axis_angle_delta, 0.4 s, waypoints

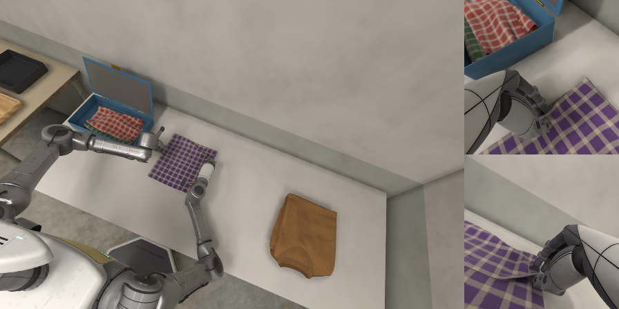R 708 -172 830, 57 12 -81, 82 -8 57, 11, tips 16 37 134, 25 64 135, 6 64 135, -11 64 132. L 701 89 832, 26 -50 -83, -20 -87 46, 11, tips 16 -37 134, 25 -64 136, 6 -65 135, -11 -65 131. Base. Camera 200 -358 1982, 48 6 -87, 36 -92 14

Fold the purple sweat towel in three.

right position: -1.0 -0.1 0.9; rotation: -0.57 0.82 0.06 0.7; gripper: 1.9; thumb: -0.1 -0.4 0.0; index: 0.0 0.4 0.0; middle: 0.0 0.3 0.0; ring: 0.0 0.4 0.0
left position: -0.2 0.6 1.1; rotation: 0.60 -0.25 -0.76 2.3; gripper: 1.9; thumb: -0.1 0.5 0.0; index: 0.0 -0.5 0.0; middle: 0.0 -0.5 0.0; ring: 0.0 -0.3 0.0
base: 0.0 0.0 0.0
